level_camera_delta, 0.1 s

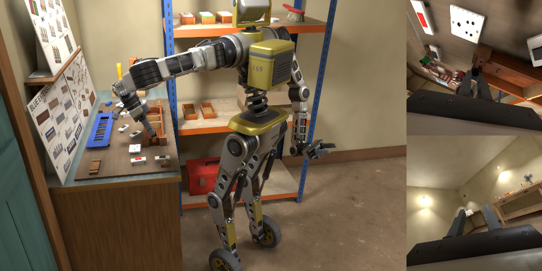R 569 724 1231, 45 -49 -74, -76 22 -61, 40. L -213 590 1144, 51 85 -14, -14 24 96, 13. Base. Camera 1504, 0 47 88, 100 1 0

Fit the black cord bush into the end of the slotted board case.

R500500500 L500505501500501500487
